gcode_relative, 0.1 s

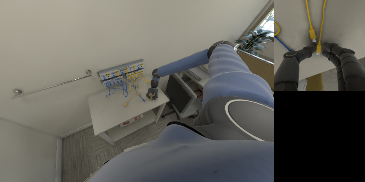R 598 -477 22, -1 1 -100, -52 -86 0, 19, tips 0 -21 176, 15 21 178, -15 20 178. Base. Head -27 51. Camera 124 -44 922, 56 -28 -78, -45 -89 0

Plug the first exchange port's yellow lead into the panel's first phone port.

G91 G1 X0.1 Y-0.1 Z1.9 A0.0 B0.0 C0.0 S24.4
M100 (thumb) 0.0 0.0 1.0
